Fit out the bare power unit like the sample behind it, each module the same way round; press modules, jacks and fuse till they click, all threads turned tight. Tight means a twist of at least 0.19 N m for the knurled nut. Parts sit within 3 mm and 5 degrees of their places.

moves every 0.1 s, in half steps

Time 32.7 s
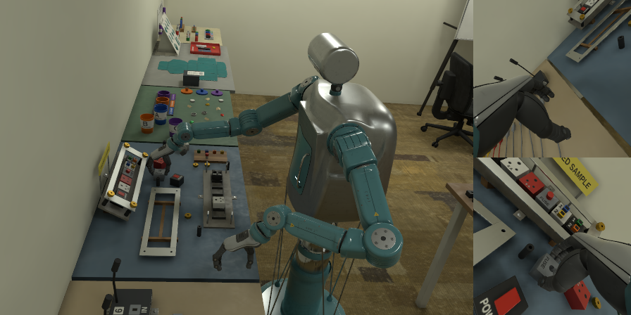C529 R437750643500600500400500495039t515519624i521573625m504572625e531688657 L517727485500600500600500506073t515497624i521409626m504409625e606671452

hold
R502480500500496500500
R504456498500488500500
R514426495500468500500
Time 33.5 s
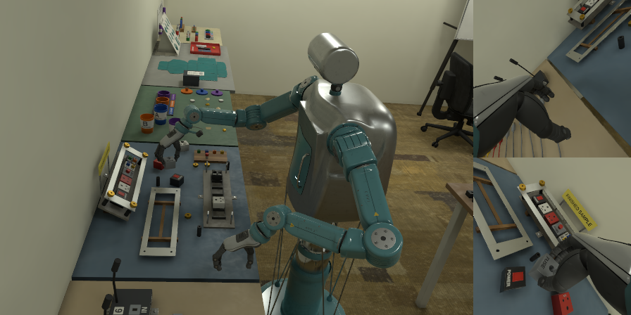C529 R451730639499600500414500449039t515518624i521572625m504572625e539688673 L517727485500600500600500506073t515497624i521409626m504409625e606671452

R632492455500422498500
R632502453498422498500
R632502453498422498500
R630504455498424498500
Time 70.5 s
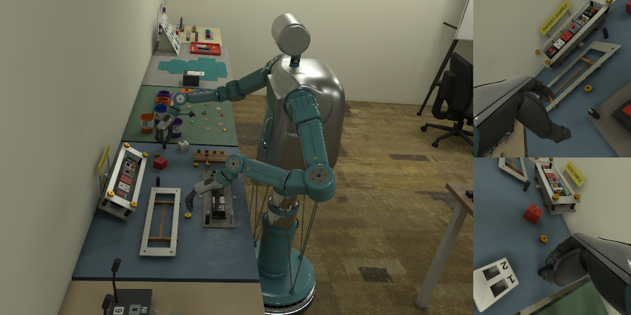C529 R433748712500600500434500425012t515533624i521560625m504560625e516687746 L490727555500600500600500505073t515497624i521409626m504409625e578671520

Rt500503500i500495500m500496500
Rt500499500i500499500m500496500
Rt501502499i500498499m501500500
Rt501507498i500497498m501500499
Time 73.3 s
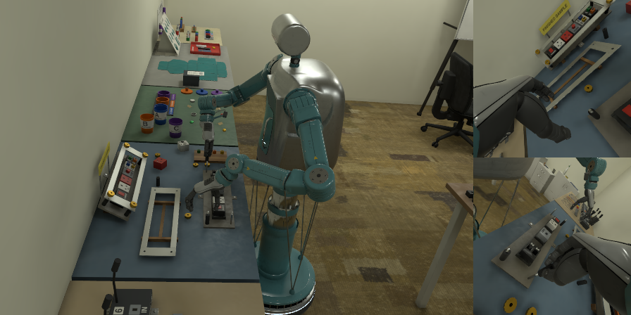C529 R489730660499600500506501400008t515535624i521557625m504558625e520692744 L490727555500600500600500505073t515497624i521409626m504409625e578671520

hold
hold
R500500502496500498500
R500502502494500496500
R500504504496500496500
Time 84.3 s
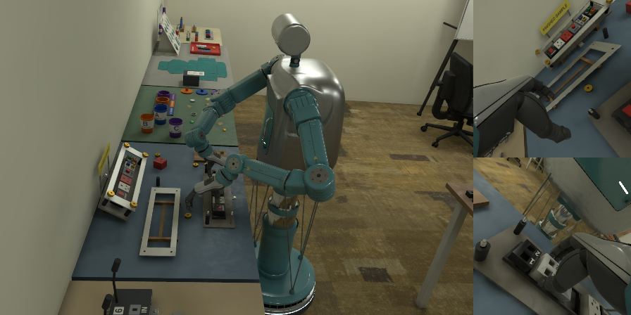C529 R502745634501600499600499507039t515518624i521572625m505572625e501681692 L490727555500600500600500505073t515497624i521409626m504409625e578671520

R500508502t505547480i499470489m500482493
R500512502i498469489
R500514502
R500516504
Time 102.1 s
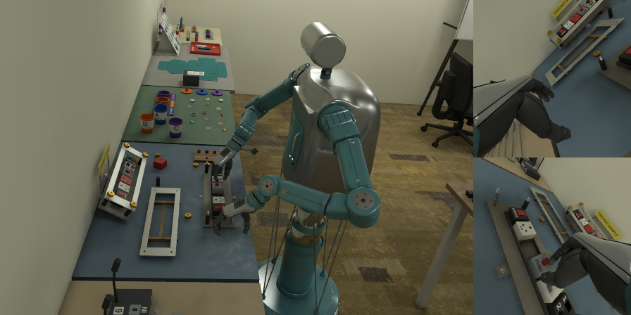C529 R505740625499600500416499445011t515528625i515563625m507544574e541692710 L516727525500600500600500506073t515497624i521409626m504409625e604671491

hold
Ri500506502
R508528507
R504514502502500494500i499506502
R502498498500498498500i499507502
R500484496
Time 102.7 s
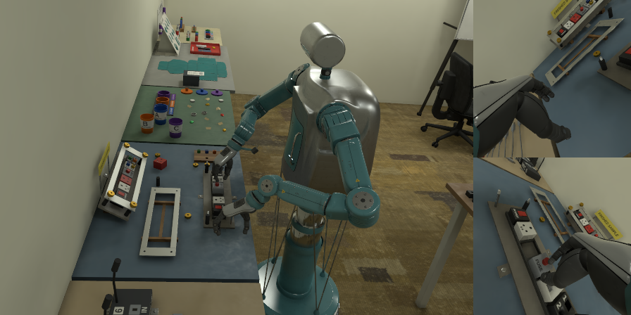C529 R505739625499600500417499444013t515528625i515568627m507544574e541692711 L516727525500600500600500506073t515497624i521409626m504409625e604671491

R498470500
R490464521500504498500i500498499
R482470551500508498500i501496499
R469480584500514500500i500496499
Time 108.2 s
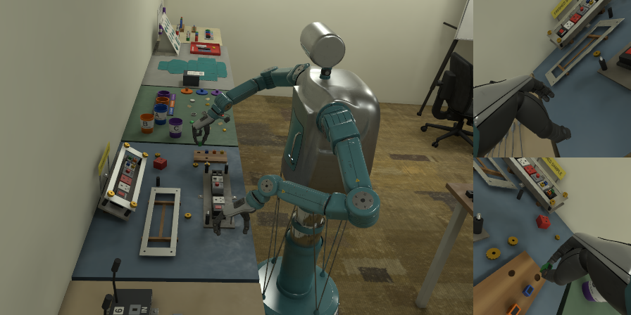C529 R478736699499600500405499468003t515534624i516560625m507544566e558665746 L516727525500600500600500506073t515497624i521409626m504409625e604671491

R538460401500424500500
R541482389498424500500
R543496385498424500500
R545500385498422500500
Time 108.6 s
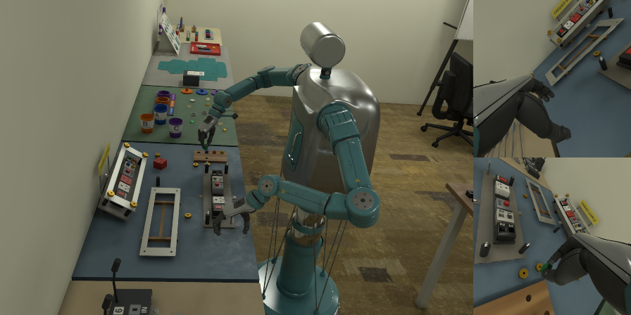C529 R486730677499600499436499424003t515534624i516560625m507544563e552665743 L516727525500600500600500506073t515497624i521409626m504409625e604671491

R545502387498422500500
R541504389498426500500e442524447
R538512401500432500500
R530524420500442502500
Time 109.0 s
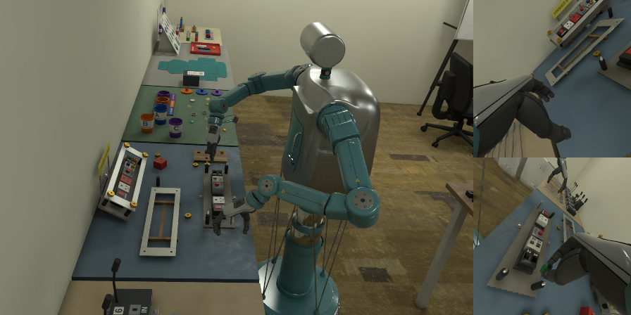C529 R495732654500600499484499401003t515534624i516560625m507544563e541670732 L516727525500600500600500506073t515497624i521409626m504409625e604671491

R520534447498456500500
R510538477498476500500
R502530494500490500500
hold
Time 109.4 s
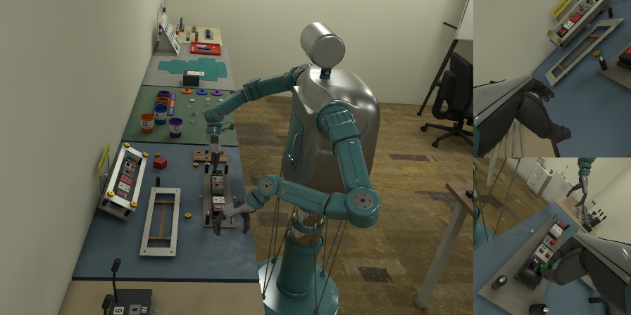C529 R497739647500600498505498400003t515534624i516560625m507544563e537675725 L516727525500600500600500506073t515497624i521409626m504409625e604671491

hold
hold
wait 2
R498500502
hold
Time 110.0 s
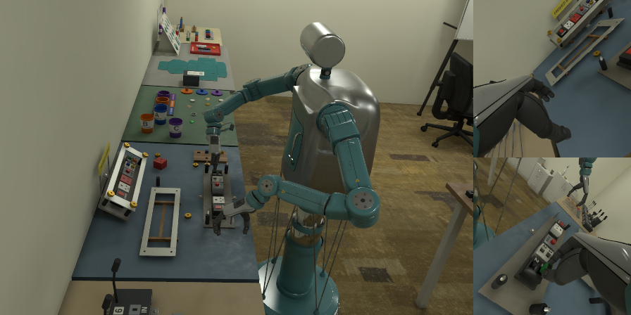C529 R497739647500600498505498400003t515534624i516560625m507544563e537675725 L516727525500600500600500506073t515497624i521409626m504409625e604671491

hold
hold
R502502500500500502500
R502504500498500504500
R502506502
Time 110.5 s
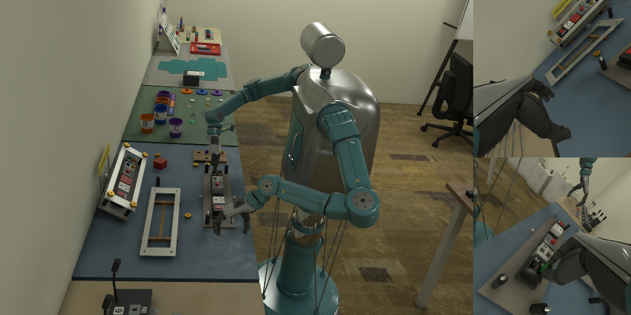C529 R497739647498600497505497400003t515534624i516560625m507544563e537676725 L516727525500600500600500506073t515497624i521409626m504409625e604671491

R502506502500502502500
R500506500
R500508500
R500510500
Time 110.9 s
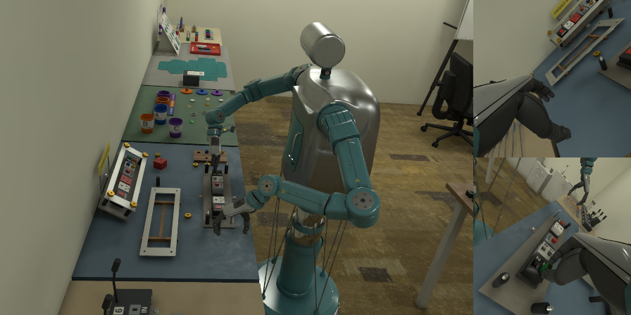C529 R497741647498600497504497400003t515534624i516560625m507544563e538676726 L516727525500600500600500506073t515497624i521409626m504409625e604671491

R500510500
hold
hold
hold
R502508502t501513495i502488496m500501499
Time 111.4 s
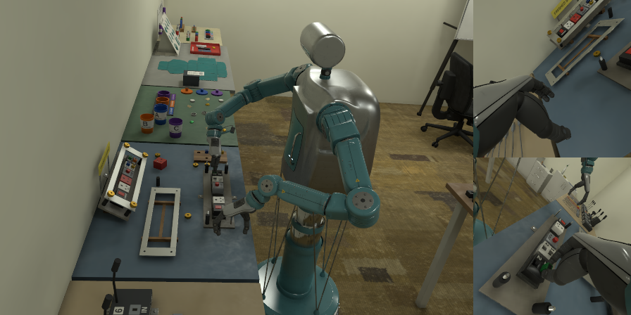C529 R497742647498600497504497400003t515534624i516560625m507544563e538677725 L516727525500600500600500506073t515497624i521409626m504409625e604671491

R502516502
R502514504502498500500
Ri502487496
hold
hold
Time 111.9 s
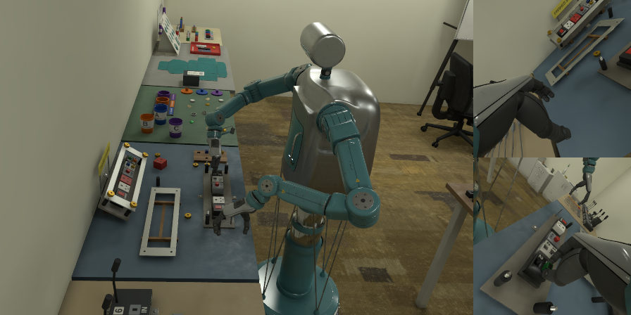C529 R497743647498600498505498400003t515535623i516561626m507545562e538677725 L516727525500600500600500506073t515497624i521409626m504409625e604671491

R500502500t501506498i501493498
R500498500500502500500t500499500i500499500
R500498500i500501500
R500498500t500499500i500502500
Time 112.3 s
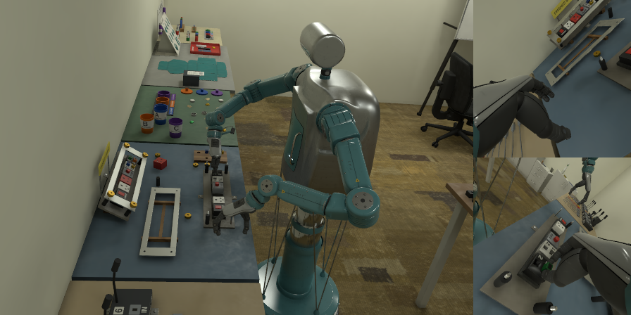C529 R497743647498600498504498400006t515533624i516562626m507545562e538677725 L516727525500600500600500506073t515497624i521409626m504409625e604671491

R500496500t500498500i500502500
R498492500t500497500i500502500
R498482500i500502500
R500470500t500498500m500499504
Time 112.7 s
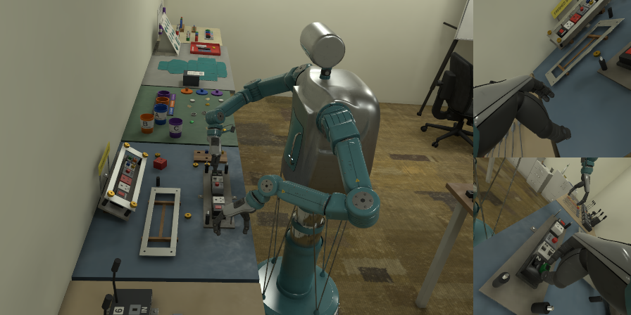C529 R497740647497600498504498400009t515531624i516565626m507545562e538676726 L516727525500600500600500506073t515497624i521409626m504409625e604671491

R500470500t500498500m500498507
R500478504i499501500m499499508
R497488518t500498501m500498505
R496496532m500499504
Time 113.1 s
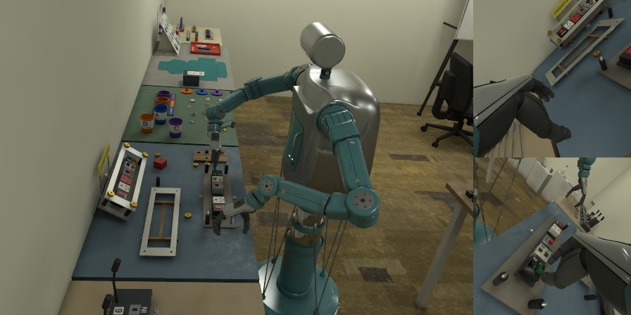C529 R497736649497600498504498400011t515529624i515566626m507543571e538674728 L516727525500600500600500506073t515497624i521409626m504409625e604671491

R496500526m500500502
Rm500500502
Rm499501502
hold
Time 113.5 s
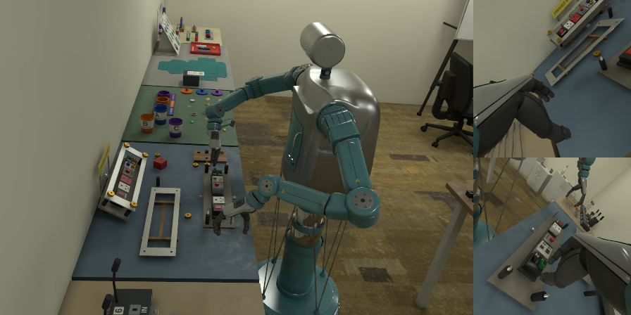C529 R496736652498600498504498400012t515528625i515566626m506543573e539674729 L516727525500600500600500506073t515497624i521409626m504409625e604671491

hold
hold
Rm500500501
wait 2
R500510500502498496500
R500522500504498494500
R502528502506500494500
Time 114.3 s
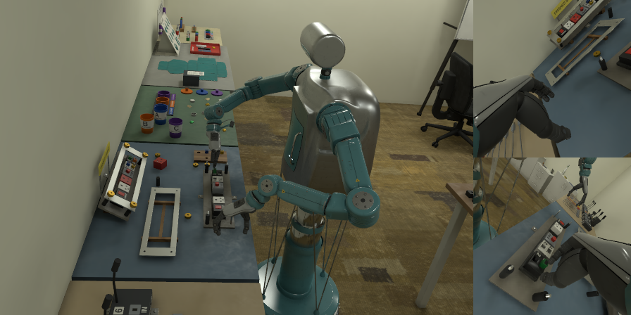C529 R497738652500600499505499400012t515528625i515566626m506543574e539674728 L516727525500600500600500506073t515497624i521409626m504409625e604671491

R504528504
R506530506504500498500
R506530506
R505528508i500501500
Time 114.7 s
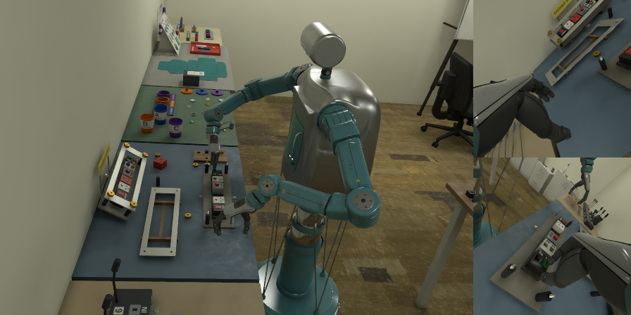C529 R497740652500600500505500400011t515528625i515564625m506543574e538675727 L516727525500600500600500506073t515497624i521409626m504409625e604671491

hold
hold
Ri500502501
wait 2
R504510506i500503502e496494500
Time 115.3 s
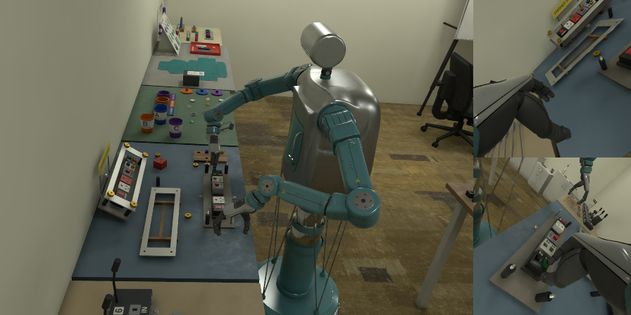C529 R497740652500600499504499400011t515528625i515565625m506543574e539676727 L516727525500600500600500506073t515497624i521409626m504409625e604671491

R500494504502500500500e496488504
R500480502
R500468502
R497466516502508500500i500499499
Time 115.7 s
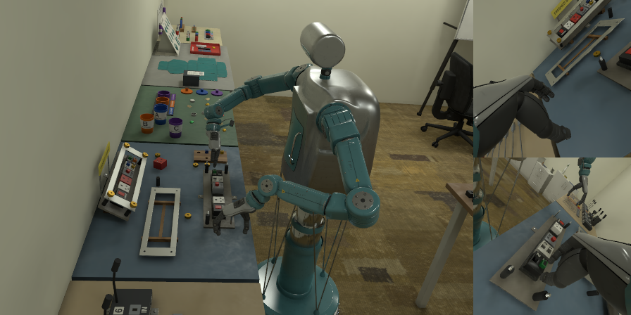C529 R497736652500600500504500400013t515528625i515568626m506543574e538673728 L516727525500600500600500506073t515497624i521409626m504409625e604671491

R491470533502520500500i500498499
R485480559500540500500
R482490577500556500500
R481498587500566500500
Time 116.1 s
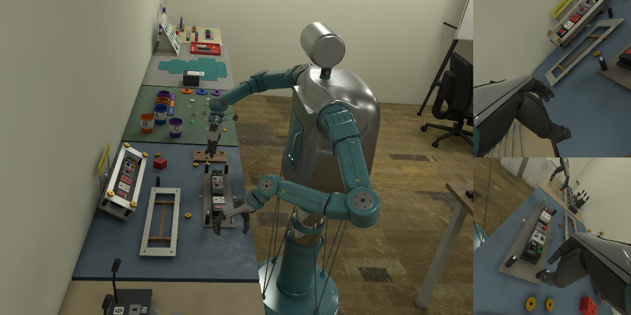C529 R494732665500600500472500404012t515528625i515566626m506543574e545668737 L516727525500600500600500506073t515497624i521409626m504409625e604671491

R481500587500570500500
R481500587500570500500
R481500589500570500500
R481502589500570500500
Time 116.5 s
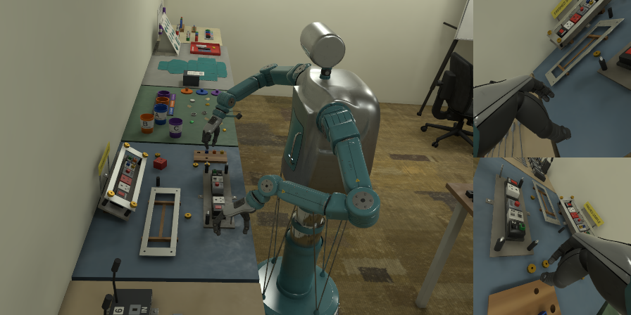C529 R490732684500600500429500429012t515528625i515566626m506543574e556662746 L516727525500600500600500506073t515497624i521409626m504409625e604671491

R481506587500570500500
R481514583500568500500
R482524575500564500500
R486536555500556500500
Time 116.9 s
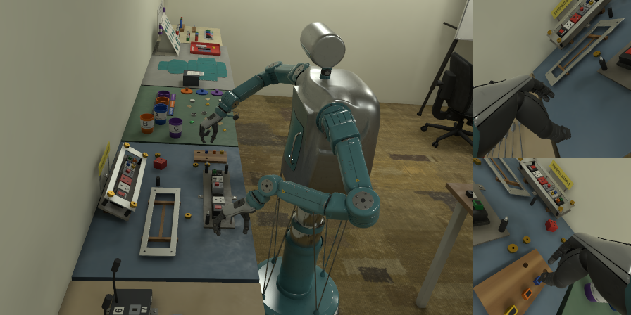C529 R486736701500600500405500469012t515528625i515566626m506543574e563660749 L516727525500600500600500506073t515497624i521409626m504409625e604671491

R491542533500546500500
R497540514500530500500
R500532504502514502500
R500520500
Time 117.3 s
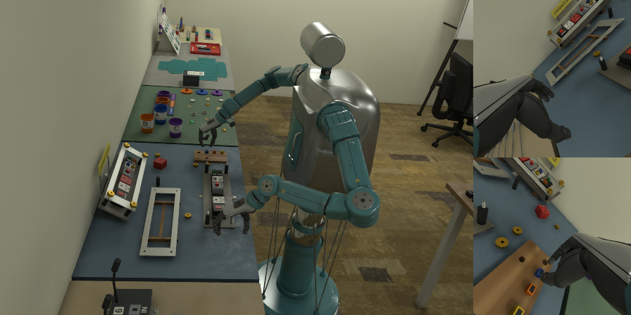C529 R486743704500600500401500487012t515528625i515566626m506543574e563665747 L516727525500600500600500506073t515497624i521409626m504409625e604671491

R500508500500500500500
hold
hold
hold
R502514500
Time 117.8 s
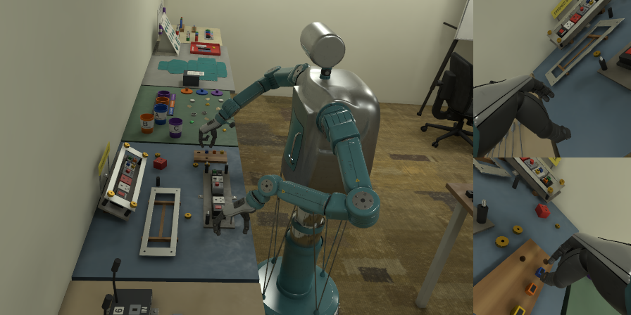C529 R485743704500600500401500487012t515528625i515566626m506543574e563666747 L516727525500600500600500506073t515497624i521409626m504409625e604671491

R502528500
R502534500
R500528502e492508493
R500518500
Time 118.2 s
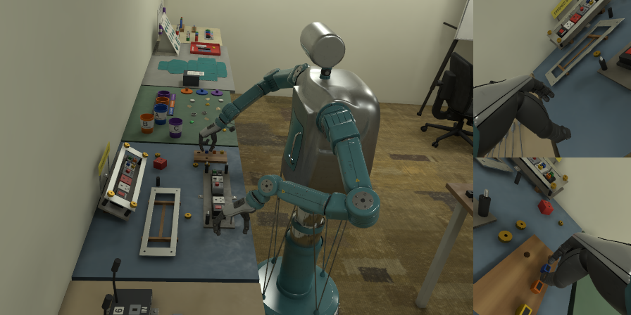C529 R486749704500600500401500487012t515528625i515566626m506543574e562668746 L516727525500600500600500506073t515497624i521409626m504409625e604671491

hold
hold
hold
Rt501504500i500497500
Rt500506500i500495500
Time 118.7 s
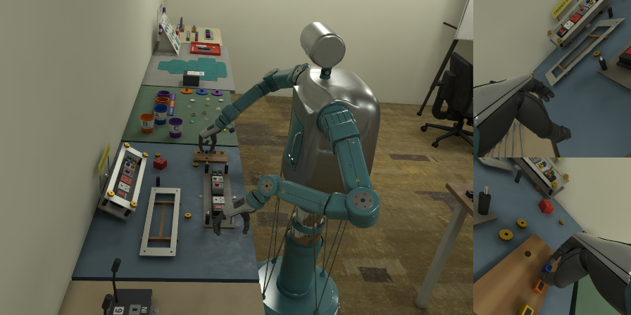C529 R486750704500600500401500487011t515529625i515565626m506543574e562669746 L516727525500600500600500506073t515497624i521409626m504409625e604671491

Rt500506500i500495500
Rt500506500i500494500
Rt500501500i500496500
Rt501505498i501496498m500500499
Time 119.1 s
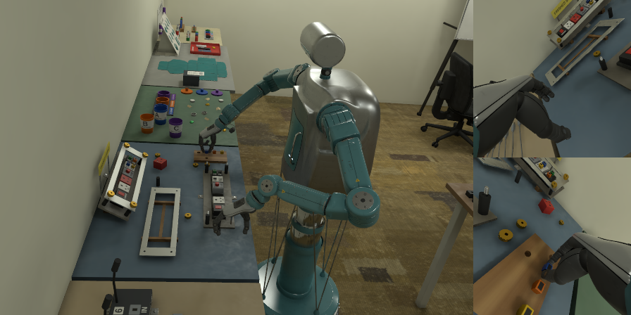C529 R486750704500600500401500487004t515533625i515561626m506543574e562668746 L516727525500600500600500506073t515497624i521409626m504409625e604671491

Rt501509497i502492497m500500497
Rt501513496i502490496
Rt501511497m500500497
Rm500500497
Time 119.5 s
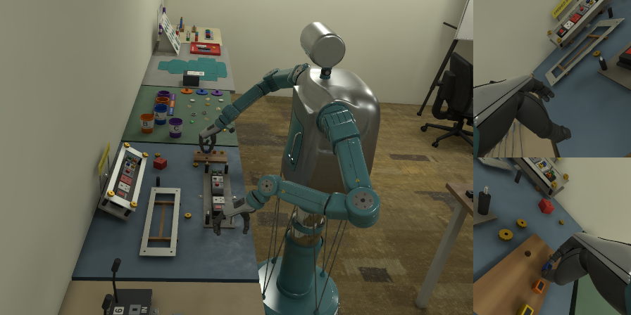C529 R486750704500600500401500487003t515534624i516560625m506543572e562668746 L516727525500600500600500506073t515497624i521409626m504409625e604671491

R500496500m500500497
R500478500500496500500m500500497
R500456496500490500500
R504428480500470500500m500500497
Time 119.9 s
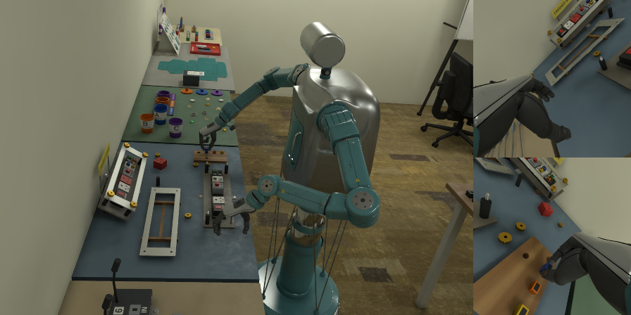C529 R486746703500600500401500484003t515534625i516560625m506544568e562666747 L516727525500600500600500506073t515497624i521409626m504409625e604671491

R509412459500450500500
R514426421500436500500m500500497
R521454385500430500500
R525480366498428500500m500501497
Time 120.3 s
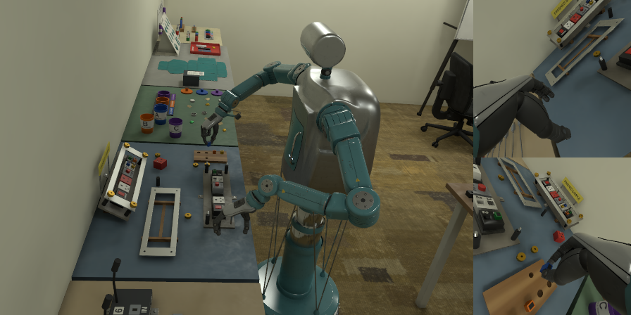C529 R488731688500600500416500445003t515534625i516560625m506544565e559660748 L516727525500600500600500506073t515497624i521409626m504409625e604671491

R525494364498428500500
R527500364498428500500
R525500364498428502500
R525502366498428502500e421530428
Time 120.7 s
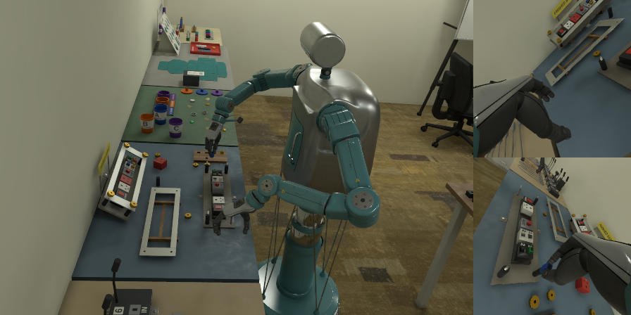C529 R494731659500600499455499411004t515534625i516560625m506545563e546668737 L516727525500600500600500506073t515497624i521409626m504409625e604671491

R522506371498432500500
R521516391500440500500
R517528415498450500500
R510536453498468500500
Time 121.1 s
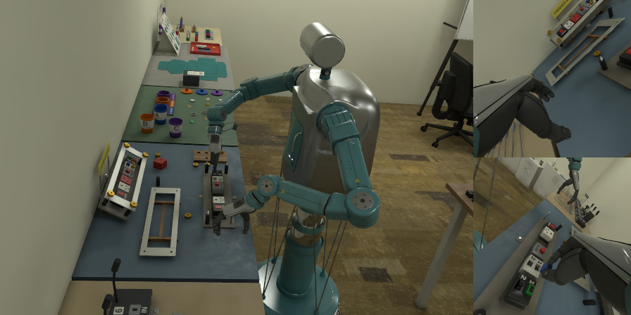C529 R498734636501600498497498400004t515534625i516560625m506545563e532674721 L516727525500600500600500506073t515497624i521409626m504409625e604671491

R503538482500484500500
R500524496
R500508500
hold
